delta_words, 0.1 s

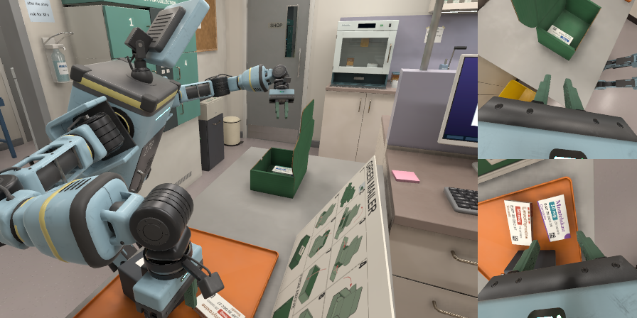R -106 433 326, 0 100 0, -40 0 -92, 73. L 191 326 1238, -3 77 -63, -100 1 6, 26. Base. Camera 506, 0 40 92, 100 1 0

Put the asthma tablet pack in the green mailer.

R down 34 tipaway 0 L right 0 B500500500
